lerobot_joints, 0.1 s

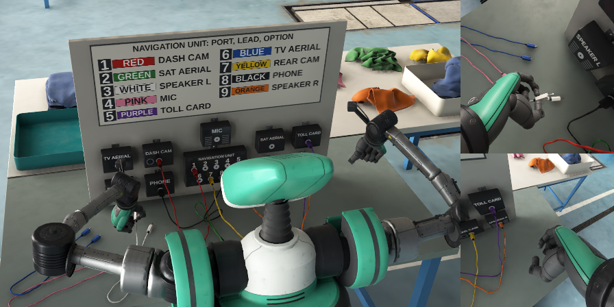R joints 142 92 -108 117 -98 91 -97, 457 -392 256, 12 40 -91, 62 -75 -25, 9, tips 18 30 106, 17 65 108, 7 43 74, -10 40 66, -22 39 59. L joints 111 69 -108 110 -100 70 -44, 531 266 81, 24 -59 -77, -13 -81 58, 2, tips 18 -34 106, 22 -57 108, 6 -45 62, -10 -43 56, -22 -42 51. Torso joints 205. Base. Camera -829 367 1272, 79 -23 -57, -25 -97 3
{"right_j1.pos": 142.4, "right_j2.pos": 92.1, "right_j3.pos": -107.7, "right_j4.pos": 117.4, "right_j5.pos": -98.5, "right_j6.pos": 90.5, "right_j7.pos": -96.8, "right_grip.pos": 10, "right_thumb_x.pos": 17.6, "right_thumb_y.pos": 29.7, "right_thumb_z.pos": 106.3, "right_index_x.pos": 17.5, "right_index_y.pos": 64.9, "right_index_z.pos": 107.8, "right_middle_x.pos": 6.7, "right_middle_y.pos": 43.4, "right_middle_z.pos": 73.7, "right_ring_x.pos": -9.7, "right_ring_y.pos": 40.1, "right_ring_z.pos": 66.0, "right_little_x.pos": -21.5, "right_little_y.pos": 39.3, "right_little_z.pos": 59.4, "left_j1.pos": 110.7, "left_j2.pos": 69.1, "left_j3.pos": -107.7, "left_j4.pos": 110.1, "left_j5.pos": -100.5, "left_j6.pos": 70.4, "left_j7.pos": -44.5, "left_grip.pos": 2, "left_thumb_x.pos": 18.0, "left_thumb_y.pos": -34.4, "left_thumb_z.pos": 106.0, "left_index_x.pos": 22.5, "left_index_y.pos": -56.8, "left_index_z.pos": 108.0, "left_middle_x.pos": 6.4, "left_middle_y.pos": -45.5, "left_middle_z.pos": 62.5, "left_ring_x.pos": -10.1, "left_ring_y.pos": -43.2, "left_ring_z.pos": 55.7, "left_little_x.pos": -21.9, "left_little_y.pos": -42.0, "left_little_z.pos": 50.6, "t1.pos": 204.9, "forward.pos": 0.0, "left.pos": 0.0, "turn_left.pos": 0.0}

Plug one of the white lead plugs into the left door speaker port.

{"right_j1.pos": 142.3, "right_j2.pos": 92.1, "right_j3.pos": -107.8, "right_j4.pos": 117.4, "right_j5.pos": -98.5, "right_j6.pos": 90.5, "right_j7.pos": -96.8, "right_grip.pos": 10, "right_thumb_x.pos": 17.6, "right_thumb_y.pos": 29.6, "right_thumb_z.pos": 106.3, "right_index_x.pos": 17.5, "right_index_y.pos": 64.8, "right_index_z.pos": 107.8, "right_middle_x.pos": 6.7, "right_middle_y.pos": 44.2, "right_middle_z.pos": 73.0, "right_ring_x.pos": -9.8, "right_ring_y.pos": 40.0, "right_ring_z.pos": 65.3, "right_little_x.pos": -21.5, "right_little_y.pos": 38.8, "right_little_z.pos": 59.6, "left_j1.pos": 108.1, "left_j2.pos": 72.2, "left_j3.pos": -105.2, "left_j4.pos": 104.3, "left_j5.pos": -90.1, "left_j6.pos": 64.7, "left_j7.pos": -48.2, "left_grip.pos": 0, "left_thumb_x.pos": 19.2, "left_thumb_y.pos": -43.5, "left_thumb_z.pos": 100.9, "left_index_x.pos": 20.8, "left_index_y.pos": -48.0, "left_index_z.pos": 102.0, "left_middle_x.pos": 6.4, "left_middle_y.pos": -45.4, "left_middle_z.pos": 62.6, "left_ring_x.pos": -10.7, "left_ring_y.pos": -42.8, "left_ring_z.pos": 55.2, "left_little_x.pos": -21.5, "left_little_y.pos": -41.9, "left_little_z.pos": 50.5, "t1.pos": 204.9, "forward.pos": 0.1, "left.pos": 0.0, "turn_left.pos": 0.0}
